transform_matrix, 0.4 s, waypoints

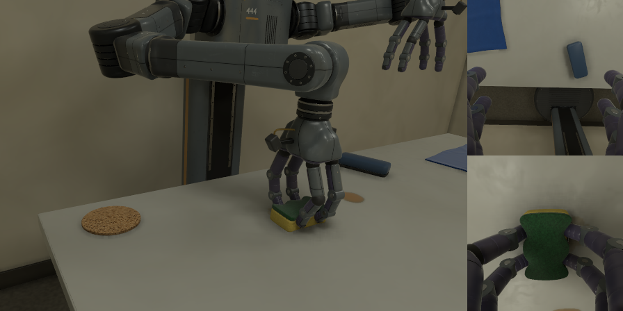R 648 -288 25, -1 0 -100, -100 5 1, 42, tips 22 -29 176, 22 32 177, -22 32 176, -22 -30 176. L 534 198 281, 0 0 -100, 0 -100 0, 151, tips 22 88 176, 22 -88 176, -22 -88 176, -22 88 176. Camera 1080 -764 333, -77 56 -32, 57 82 6
right matrix: -0.047 -0.999 -0.012 0.648 -0.999 0.047 0.000 -0.288 0.001 0.012 -1.000 0.025; gripper: 0.042; thumb: 0.022 -0.029 0.176; index: 0.022 0.032 0.177; middle: -0.022 0.032 0.176; ring: -0.022 -0.030 0.176
left matrix: 1.000 -0.001 0.001 0.534 -0.001 -1.000 0.000 0.198 0.001 0.000 -1.000 0.281; gripper: 0.151; thumb: 0.022 0.088 0.176; index: 0.022 -0.088 0.176; middle: -0.022 -0.088 0.176; ring: -0.022 0.088 0.176

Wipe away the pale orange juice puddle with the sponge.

right matrix: -0.047 -0.999 0.000 0.610 -0.999 0.047 -0.004 -0.294 0.004 -0.001 -1.000 0.022; gripper: 0.025; thumb: 0.022 -0.024 0.175; index: 0.022 0.025 0.175; middle: -0.022 0.025 0.175; ring: -0.022 -0.025 0.175
left matrix: 1.000 -0.001 0.000 0.534 -0.001 -1.000 0.000 0.198 0.000 0.000 -1.000 0.281
